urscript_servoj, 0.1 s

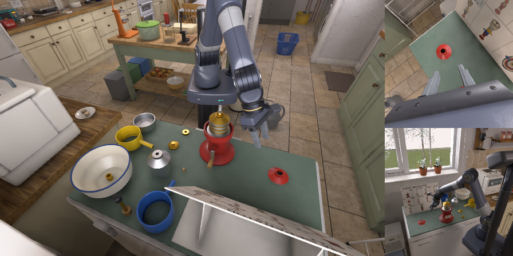R joints -19 37 87 25 37 126, 547 225 172, 24 35 -90, 82 -57 0, 47. Torso joints 580. Base. Camera 991 58 645, -71 -12 -69, -12 99 -5
servoj([-0.3269, 0.6543, 1.5270, 0.4348, 0.6429, 2.1970])
rq_move(145)
set_torso([0.580])
set_base([0.000, 0.000, 0.0000])

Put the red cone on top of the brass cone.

servoj([-0.3848, 0.7663, 1.4471, 0.4329, 0.5909, 2.2436])
